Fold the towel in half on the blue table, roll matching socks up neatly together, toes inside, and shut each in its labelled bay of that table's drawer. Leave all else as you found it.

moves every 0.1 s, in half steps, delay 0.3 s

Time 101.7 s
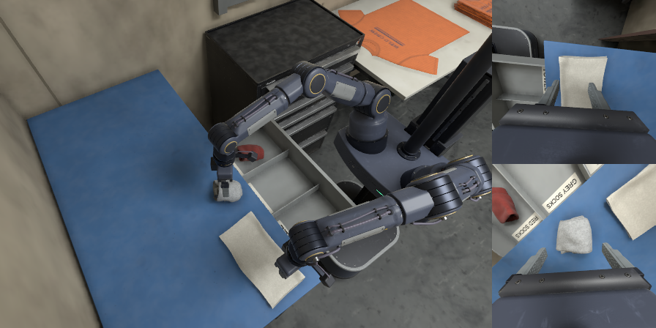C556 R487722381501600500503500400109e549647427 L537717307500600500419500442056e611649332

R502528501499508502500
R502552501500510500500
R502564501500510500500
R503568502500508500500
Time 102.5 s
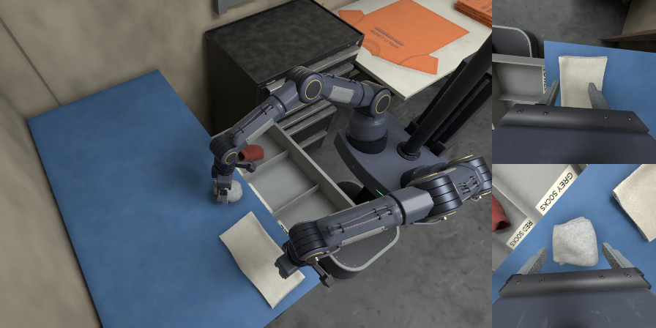C556 R487736381500600500495500400109e547651426 L537717307500600500419500442056e611649332

R502506501500500500460
R502502501
R503500500499500502460
R503500500499500502490
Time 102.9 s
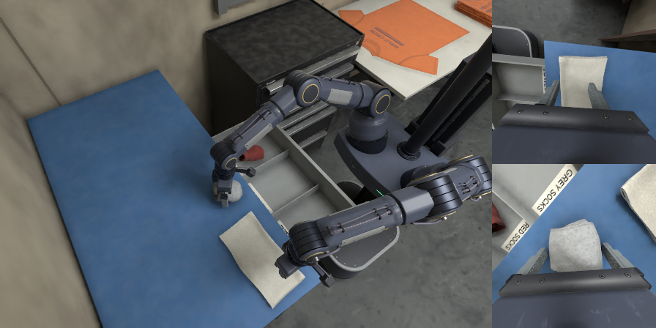C556 R486742381500600500495500400097e545655425 L537717307500600500419500442056e611649332

R502500501500500500490
R502500501500500500490
R502500501500500500490
R504500501502500501490
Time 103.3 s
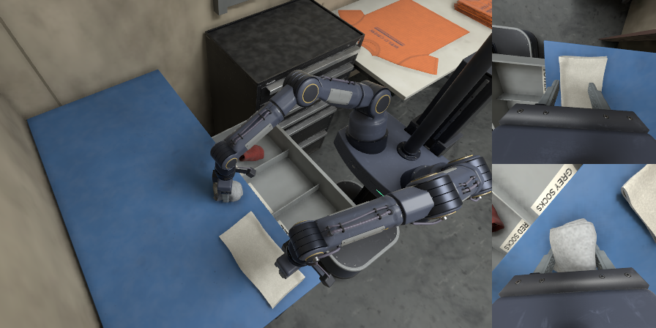C556 R486742381500600500495500400057e545655426 L537717307500600500419500442056e611649332

R504502501502500501490
R503502500500500500490
R502502501500500500490
R502500501500500500490
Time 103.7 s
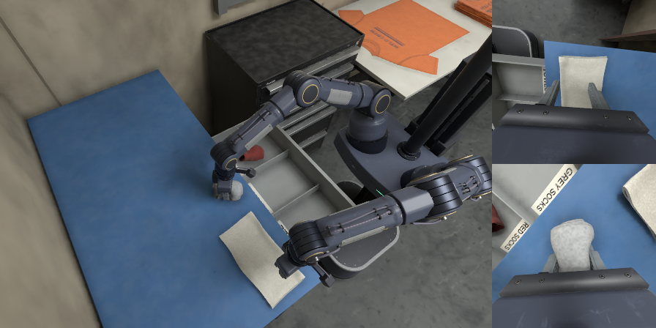C556 R487743381500600500495500400047e545655425 L537717307500600500419500442056e611649332

R502500501500500500490
R502500501500500500490
R502500501500500500490
R503498500500500500490
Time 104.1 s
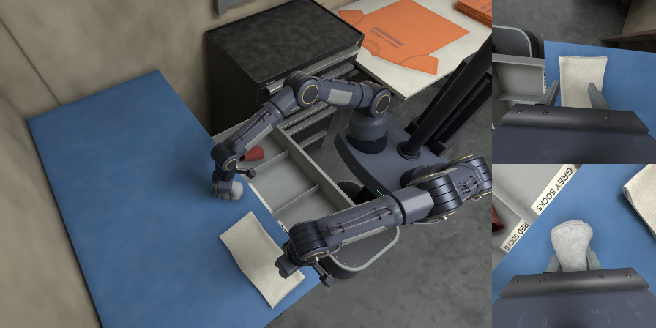C556 R486743381500600500495500400038e545655425 L537717307500600500419500442056e611649332

R503500500500500500493
hold
hold
hold
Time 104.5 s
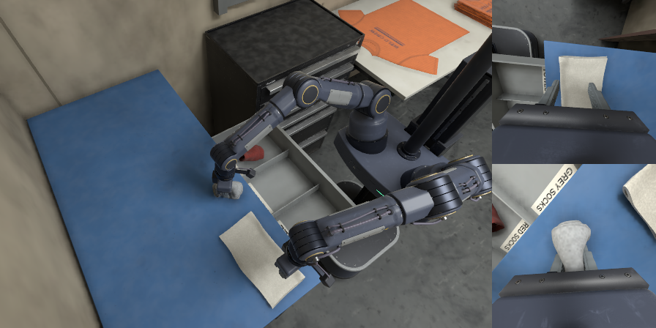C556 R486743381500600500495500400025e545655425 L537717307500600500419500442056e611649332

R505488503
R508474506500498500500
R516456511499494502500
R529446518500488500500
R552446531500474500500
R573458546500458500500
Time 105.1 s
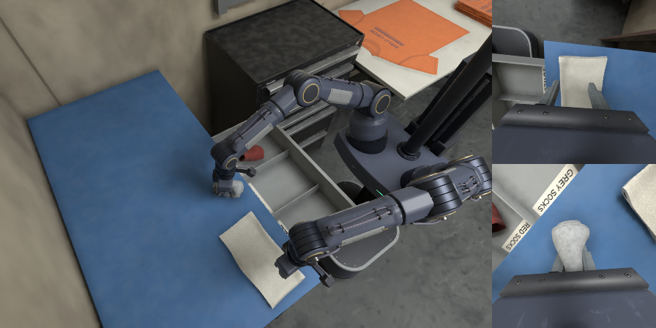C556 R487740382500600500496500400024e547651427 L537717307500600500419500442056e611649332

R591468561500444500500
R600480567500440500500e541432577
R602494567501442498500
R596514565501452498496
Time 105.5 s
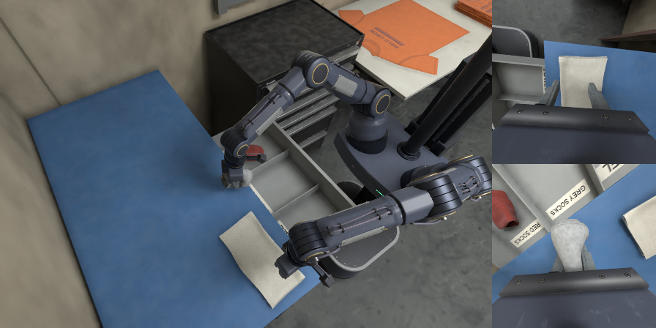C556 R498731389499600500518500402024e554636438 L537717307500600500419500442056e611649332

R584542558501468498509
R573570553500482500500
R561592545500492500500
R551602538
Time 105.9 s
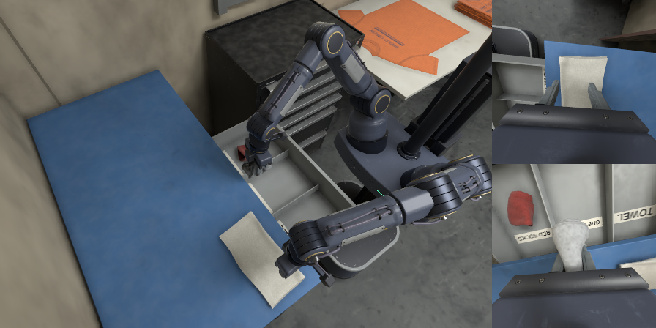C556 R518731402500600500552500415024e561626450 L537717307500600500419500442056e611649332

R536602522
R519564508
hold
hold
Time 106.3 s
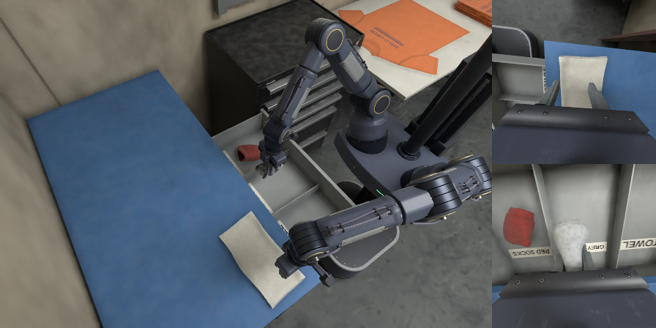C556 R529748410500600500557500418025e559628450 L537717307500600500419500442056e611649331

R502498501
R503500500
R503508500
R504518501
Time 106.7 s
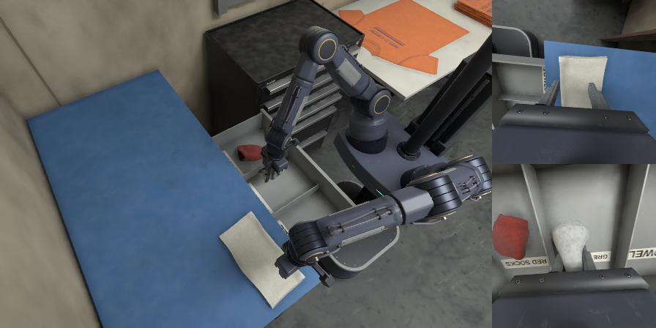C556 R531756411500600500557500418025e556632446 L537717307500600500419500442056e611649332

R507538500
R508554499500498500500
R513562492
R515560486
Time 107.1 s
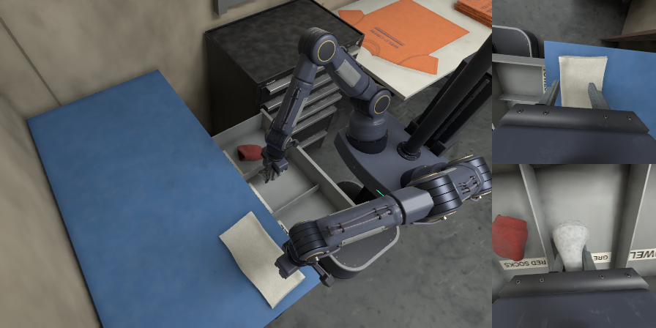C556 R531758411500600500557500418025e555633445 L537717307500600500419500442056e611649332

R519550479
R519536477
R517524480
R512514486500500500540
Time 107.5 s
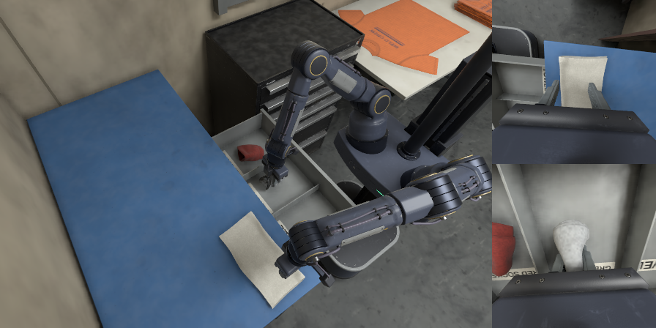C556 R533770410500600500557500418025e550640438 L537717307500600500419500442056e611649332

R506504495500500500540
R504498498500500500540
R503496500500500500540
R503498500500500500540
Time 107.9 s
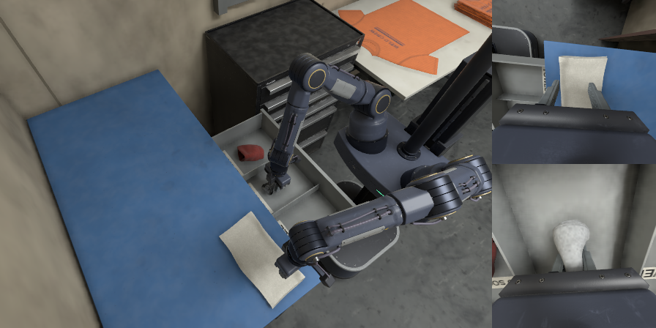C556 R536776406500600500557500418025e549645431 L537717307500600500419500442056e611649332

R502498501500500500530
hold
hold
hold
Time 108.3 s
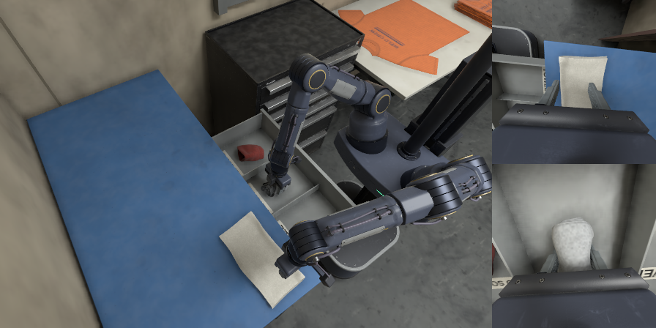C556 R536776405500600500557500418066e549644431 L537717307500600500419500442056e611649332

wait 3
R502484501499500502503 L500526500500496500500
R500464500 L497552498500492500500
R501436498 L495568497500490500500
R500414497500500500495 L493562495500492500500
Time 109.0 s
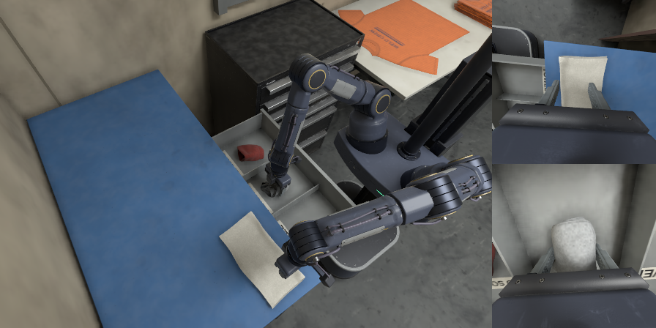C556 R536776405500600500557500418075e549644431 L537717307500600500419500442056e611649332

R498392496 L497538498
R493384493501502498487 L501512498499498502500
R487384476500514500500
R481396460500528500488
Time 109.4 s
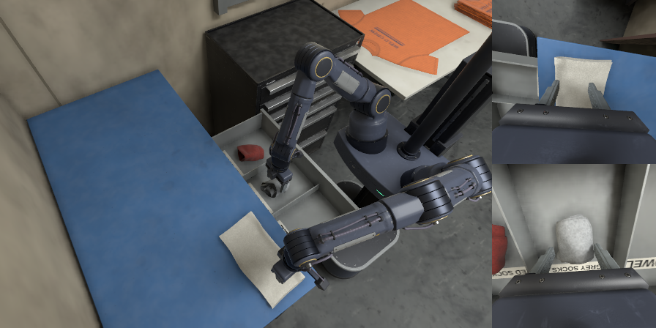C556 R536765405499600500557500418078e554636437 L535729306500600500422500437056e609655331

R477414435500550500500
R471430416501566498500e509500460
R468444402501578498500
R465452400500580500500
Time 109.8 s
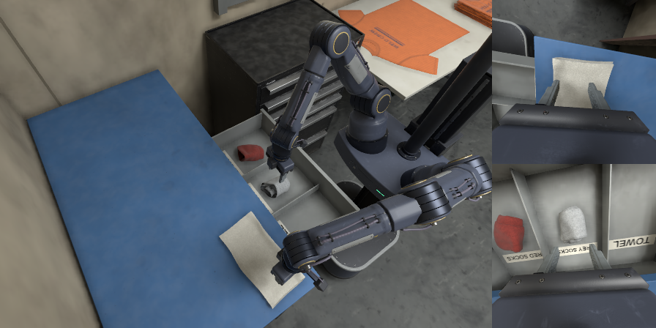C556 R533742401499600500549500413059e563625444 L535731306500600500423500436056e608655330

R460464394499578502500 L503498502
R453480392499574502497
R446498389500572500500
R442508384500570500500
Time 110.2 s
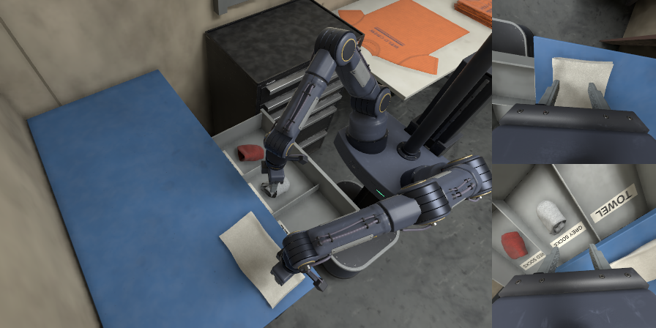C556 R527730382500600500500500400059e565626434 L535731306500600500423500436056e608655330

R447514395499562502500
R451514402499556502500
R458510427499544502500
R469506447499532502500
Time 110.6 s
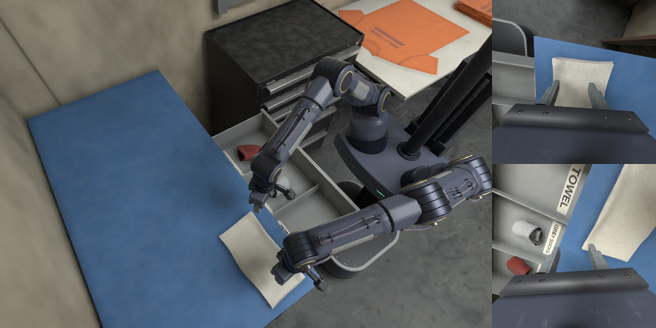C556 R516728360501600501451501413056e562638414 L535731306500600500423500436056e608655330

R482502470498520503500
hold
R500498500
hold
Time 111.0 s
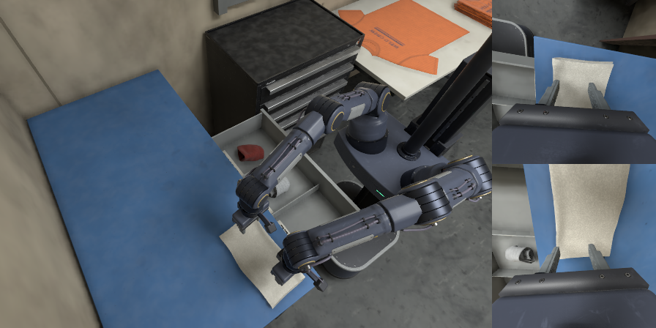C556 R507730343501600501425501434056e560658400 L535731306500600500423500436056e609655330

hold
R503508502500500500500 L503508502
R505518503 L503520502
R505534506 L505536503
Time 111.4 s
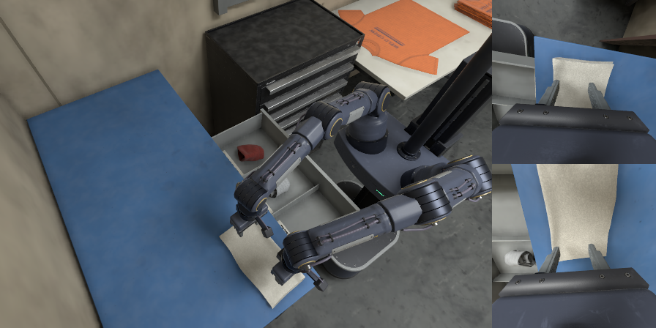C556 R506731341500600500423500436056e559660398 L535731306500600500423500436056e609655330

R507546507500502500500 L504546505500502500500
R505550506 L504548505
R505542503 L505540503
R502526504 L504526501
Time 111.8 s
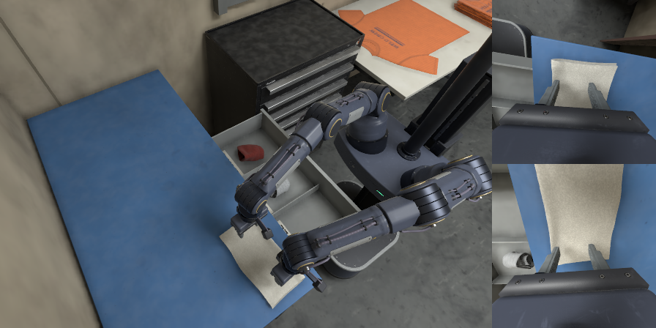C556 R506736342500600500423500436056e559661398 L536736306500600500423500436056e608656330

R503514502500500500490 L503516502500500500490
R503512502500500500490 L502512501500500500490
R503510502500500500490 L500512503500500500490
R504510501
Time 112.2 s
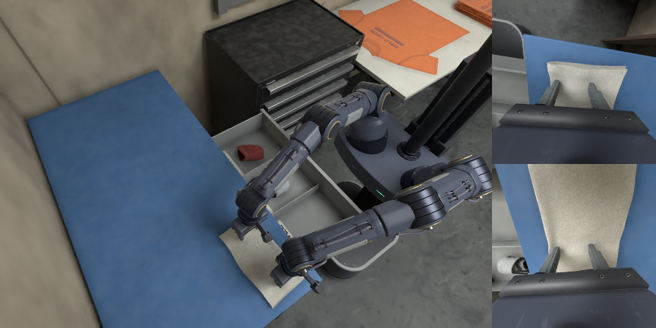C556 R507743342500600500422500437056e559663398 L536743307500600500422500437056e607659329

L499510504500500500490
R503510500500500500490 L499510504500500500490
R504510498500500500490 L499510504500500500490
R506510499500500500490 L499510504500500500490
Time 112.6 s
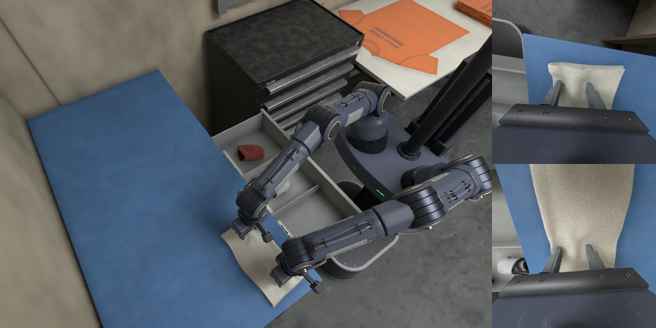C556 R507743342500600500422500437046e558663398 L536743307500600500422500437047e607659329

R506510499500498500490 L502510504500500500490
R504510501501498498490 L502510504500500500490
R504510501501500498490 L503510502501500498490
R502510501500500500490 L502510501501500498490
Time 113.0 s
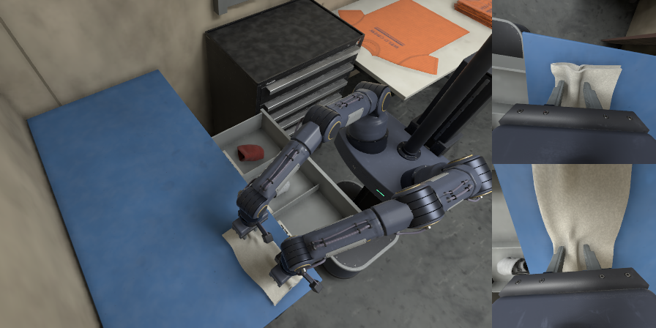C556 R507743342499600500422499437036e559663398 L535743307500600499422499437031e607660330

R503510502500500500490 L502510501500500500490
R503510502500500500490 L503510502500500500490
R503510502501500498491 L503510502500502500493
R503510502501500498493 L503510502500502500494
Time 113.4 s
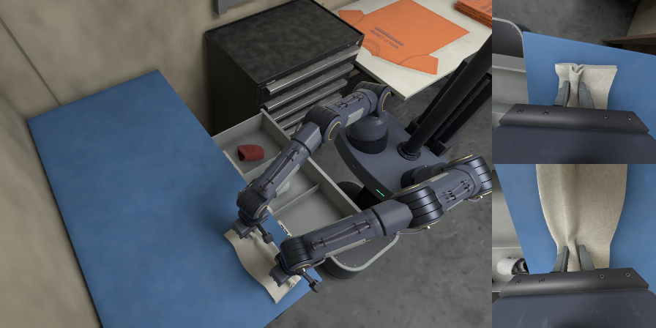C556 R507743341499600499422499437019e559663398 L535743307500600500423500437014e606660330

R503510502500500500493 L503510502501500498495
R503510502500500500494 L503510502501500498495
R500510503501500498494 L503510502501500498495
R500510503501500498494
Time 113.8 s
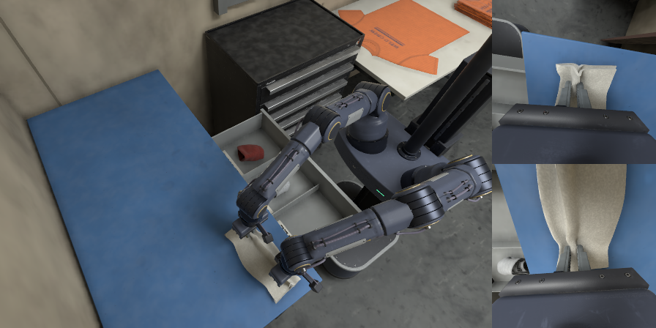C556 R508743341500600500422500437012e559664398 L535743307499600499422499437011e607660330

hold
R503508502
R503494502 L505496503
R503474502 L505474503
